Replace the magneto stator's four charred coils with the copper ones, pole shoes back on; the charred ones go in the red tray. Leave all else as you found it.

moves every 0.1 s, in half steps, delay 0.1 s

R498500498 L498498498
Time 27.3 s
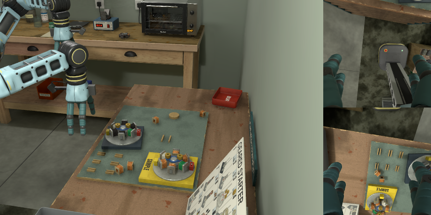C527 R432627478500600500504500600112t519434631i519566631m481566631r481434631e371585432 L397608574500600500496500400111t519566631i519434631m481434631r481566631e337561621

B501502497
B505509490
R498498500 L498500500 B510518479
B516528467
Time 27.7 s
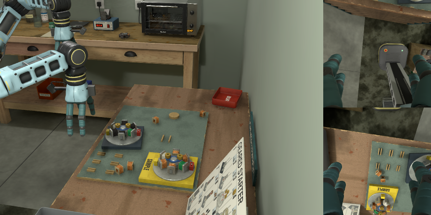C527 R432627476500600500506500600112t519434631i519566631m481566631r481434631e371585433 L399608573500600500494500400111t519566631i519434631m481434631r481566631e339561621

B521536457
R500500506 B526543448
B530549441
B533554434
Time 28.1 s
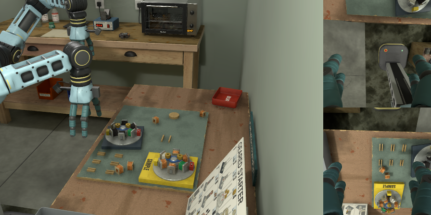C527 R436627474500600500519500598112t519434631i519566631m481566631r481434631e370585438 L416608575500600500482500402111t519566631i519434631m481434631r481566631e360561629

B536558430
B538560427
B538561426
B538561426
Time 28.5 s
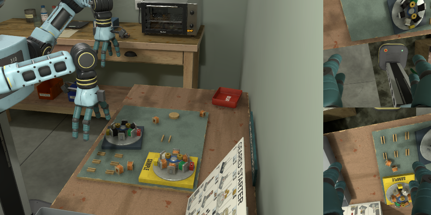C527 R442627470500600500538500593112t519434631i519566631m481566631r481434631e369585446 L442608572500600500462500407111t519566631i519434631m481434631r481566631e397561636

B537559428
B535556432
B531551438
B527545445
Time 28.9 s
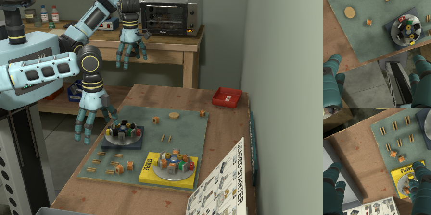C527 R447627464500600500556500583112t519434631i519566631m481566631r481434631e370585455 L468608564500600500444500417111t519566631i519434631m481434631r481566631e436561635

B523539453
B518531462
B513523473
B507513484
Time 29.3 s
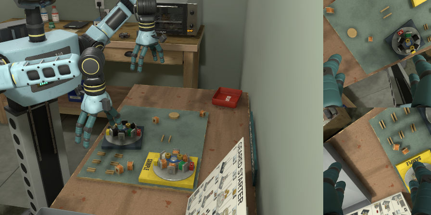C527 R448627459500600500566500575112t519434631i519566631m481566631r481434631e372585461 L482608556500600500434500425111t519566631i519434631m481434631r481566631e462560630

hold
hold
hold
hold
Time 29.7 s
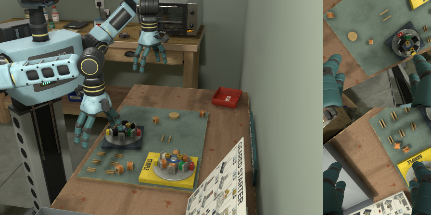C527 R448627458500600500567500574112t519434631i519566631m481566631r481434631e372585462 L483608554500600500433500426111t519566631i519434631m481434631r481566631e467560629

hold
hold
hold
hold
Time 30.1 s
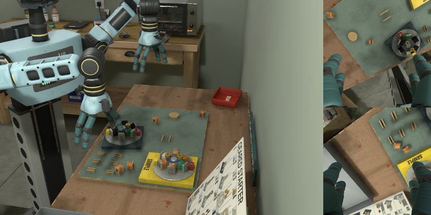C527 R448627459500600500567500574112t519434631i519566631m481566631r481434631e372585463 L484608554500600500433500426111t519566631i519434631m481434631r481566631e467561629

hold
L500498502
L509496509498498500500
L519494521498498498500e495502514
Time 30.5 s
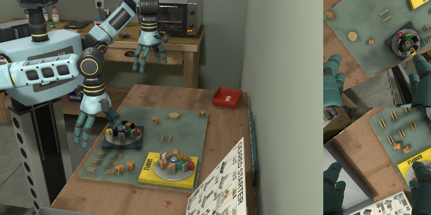C527 R448627459500600500567500574112t519434631i519566631m481566631r481434631e372585463 L484608555500600500433500426111t519566631i519434631m481434631r481566631e468561629

L532490534494496496500e490504527
L543488549492494497500e485506539
L554488565490492497500e483514549
L561490578488492497500e480520557
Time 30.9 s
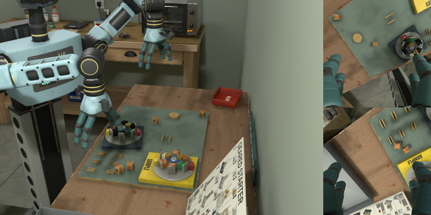C527 R448627459500600500567500574112t519434631i519566631m481566631r481434631e372585463 L490607560501600496435498424111t519566631i519434631m481434631r481566631e466562634

L566494590486494497500e478528566
L567502598484496499500e478540570
L563516602482500501500e480552569
L557532601480504503500e482564567
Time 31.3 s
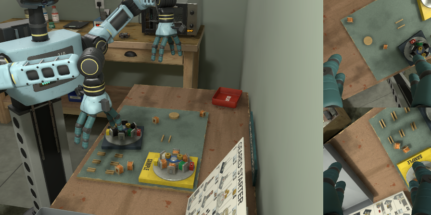C527 R448627459500600500567500574112t519434631i519566631m481566631r481434631e372585463 L502606575502599487438491422111t519566631i519434631m481434631r481566631e463567645

L552548591478510503500e488574561
L543564575476516506500e495584552
L533580552476524506500e506592538
L524590525478534505500e519596521
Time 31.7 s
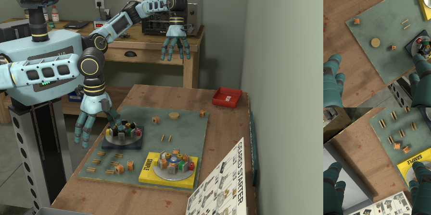C527 R448627459500600500567500574112t519434631i519566631m481566631r481434631e373585463 L511615590497596473433478429111t519566631i519434631m481434631r481566631e460579657

L514596495480544503500e530596504
L506594466482552501500e541590487
L498588440484558499500e550580471
L491578422488564495500e555566454
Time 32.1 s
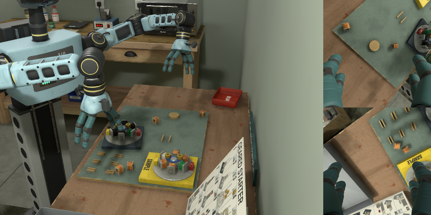C527 R448627459500600500567500574112t519434631i519566631m481566631r481434631e372585463 L514631588486592463419468451111t519566631i519434631m481434631r481566631e464595659

Re502500504 L488566411491568489500e556550442
Re500498502 L486552409497570484500e556530434
Re502500502 L486536411503572478500e554506430
Re502500502 L489524421508570475500e549486429
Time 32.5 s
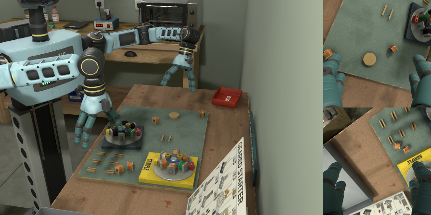C527 R448627459500600500567500574112t519434631i519566631m481566631r481434631e372585463 L512642574477591466405471489111t519566631i519434631m481434631r481566631e473605651

L494512434510566471500e540472431
L501502448514560471500e532462438
L507496461516554471500e524454444
L514490475518546471500e517452453
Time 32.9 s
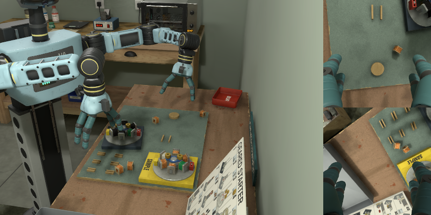C527 R448627459500600500567500574112t519434631i519566631m481566631r481434631e372584463 L512645563481596481404486525111t519566631i519434631m481434631r481566631e480601639

L517484487518538473500e511452459
L520482495517532477500e506454468
L518482501515526481500e502458474
L516484503513520483500e501466478
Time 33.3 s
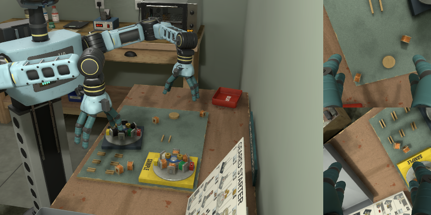C527 R448627459500600500567500574112t519434631i519566631m481566631r481434631e372584463 L515643560493600494411496546111t519566631i519434631m481434631r481566631e483593632

L512486503511514487500e499474484
L506490504507508491500
hold
L498496502
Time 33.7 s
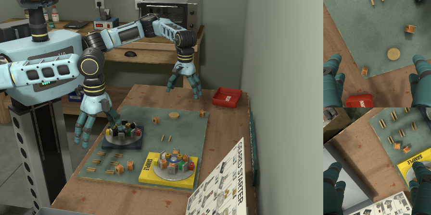C527 R448627459500600500567500574112t519434631i519566631m481566631r481434631e372584463 L518641561499600500415500553111t519566631i519434631m481434631r481566631e482588629

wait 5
L496498500
L494498500
hold
hold
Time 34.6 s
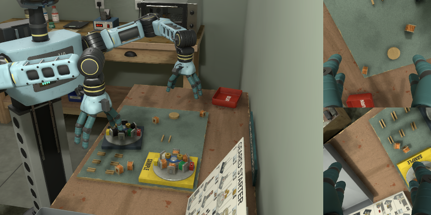C527 R448627459500600500567500574112t519434631i519566631m481566631r481434631e372584463 L518641561500600500415500553111t519566631i519434631m481434631r481566631e482588630

hold
R503506518500492500500t500507500i500493500m500493500r500507500 Lt500493500i500507500m500507500r500493500
R511512541500482500500t500512500i500488500m500488500r500512500 Lt500488500i500512500m500512500r500488500
R521522577500466500500t500512500 Lt500488500i500512500m500512500r500488500
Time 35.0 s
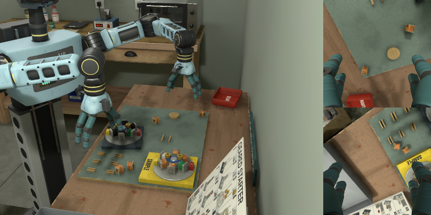C527 R449628460500600500566500575109t519438631i519563632m481563632r481437631e373584463 L517641561500600500415500553109t519563631i519437631m481437631r481563631e482588630

R531530604500454500500t500511499i500489499m500489499r500511499 Lt500489500i500511500m500511500r500489500
R536538628500444500500t500511500i500489500m500489500r500511500 Lt500489500i500511500m500511500r500489500
R541542642500438500500t500511500i500489500m500489500r500511500 Lt500489500i500511500m500511500r500489500
R542544650502434498500t500512500i500488500m500488500r500512500 Lt500489500i500511500m500511500r500489500
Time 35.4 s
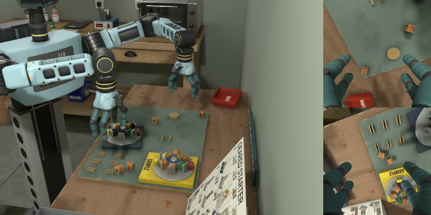C527 R454633477499600499543501590081t519452631i519549631m481549631r481451631e378586466 L517641561500600500415500553081t519548631i519450631m481450631r481550631e482588630

R542546652502432500500t500512500i500489500m500489500r500511500 Lt500489500i500511500m500511500r500489500
R540544652502432498500t500512500i500489500m500489500r500511500 Lt500489500i500511500m500511500r500489500
R540546652502432500500t500512500i500488500m500488500r500512500 Lt500489500i500511500m500511500r500489500
R538544652502432498500t500511500i500488500m500488500r500512500 Lt500488500i500512500m500512500r500488500
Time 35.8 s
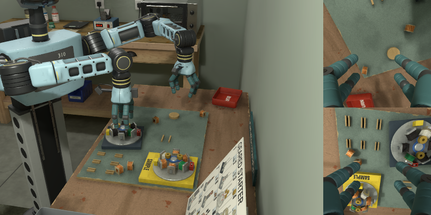C527 R463642506499600499500501600051t519468631i519535631m481535631r481465631e392590478 L518641561500600500415500553052t519533631i519464631m481464631r481536631e482588630

R538544652502434498500t500505500i500489500m500489500r500511500 Lt500493500i500512500m500512500r500488500
R533542642500438498500t500504500i500494500m500494500r500505500 Lt500494500i500505500m500505500r500495500
R528538626500446498500t500504499i500495499m500495499r500505499 Lt500496500i500506500m500506500r500494500
R520538591500460498500t500512497i500485496m500485496r500515496 Lt500495498i500506498m500506498r500494498
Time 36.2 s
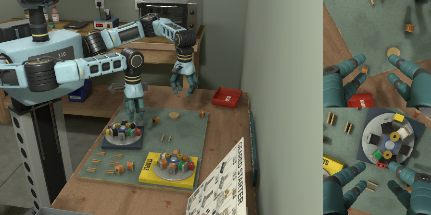C527 R469649528499600499467500594035t519475631i519526631m481526631r481474631e401593489 L518641561500600500415500553035t519525631i519473632m481473632r481527632e482588630

R512536555502476498500t500501500i500499500m500499500r500502500 Lt500488497i500518495m500518495r500482495
R503526522502488498500 Lt500500499i500502500m500502500r500498500
Rt500494501 Lt500503501i500498501m500498501r500502501
hold
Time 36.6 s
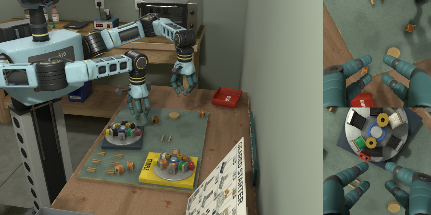C527 R472654538500600500453500588029t519478631i519522631m481522631r481478631e405597499 L518641561500600500415500553019t519519630i519483630m481483630r481517630e482588629

Ri500501500m500501500
hold
hold
hold
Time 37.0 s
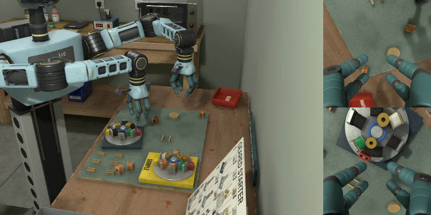C527 R472654538500600500453500588032t519476631i519524631m481524631r481476631e405597499 L517641561500600500415500553029t519523631i519477631m481477631r481523631e482588629

hold
R494498498
hold
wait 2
R496512500
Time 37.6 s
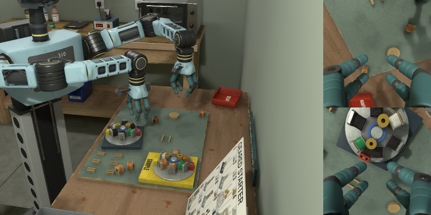C527 R471654538500600500453500588032t519476631i519524631m481524631r481476631e405597498 L517641561500600500415500553029t519523631i519477631m481477631r481523631e482588629

R496526502
R496538502
R496540502
R496536500
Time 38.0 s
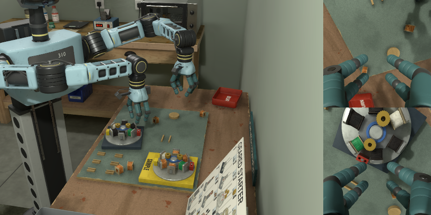C527 R471659538500600500453500588032t519476631i519524631m481524631r481476631e405599498 L517641561500600500415500553029t519523631i519477631m481477631r481523631e482588629

R496532500500498500500t500504501i500495500m500495500r500505500
R496520500
R496512498t500504500i500495500m500495500r500506500
Rt500506500i500495500m500495500r500506500
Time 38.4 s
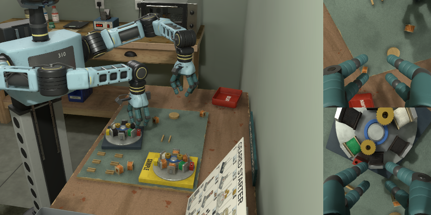C527 R471664538500600500452500588026t519479631i519520631m481520631r481480631e406601499 L517641561500600500415500553029t519523631i519477631m481477631r481523631e482588629

Rt500506500i500495500m500495500r500505500
Rt500501500i500499500m500495500r500506500
Rm500495500r500506500
Rt500499499i500500499m500495500r500506500
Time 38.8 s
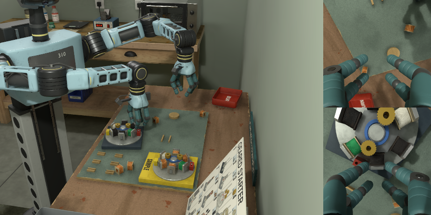C527 R471664538500600500452500588023t519481632i519520632m481515631r481486631e405602498 L517641561500600500415500553029t519523631i519477631m481477631r481523631e482588629

Rm500495500r500506500
Rm500495500r500506500
Rm500495500r500506500
Rm500495500
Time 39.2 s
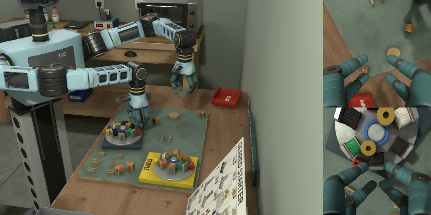C527 R471664538500600500452500588024t519480631i519520631m481510631r481492631e405602498 L517641561500600500415500553029t519523631i519477631m481477631r481523631e482588629

Rm500495500
Rt500512496i500482494m500483492r500517491
Rt500524489i500466482m500468477r500533476
Rt500532482i500456469m500460463r500542461
Rt500530483
Rt500530483i500456468m500461464
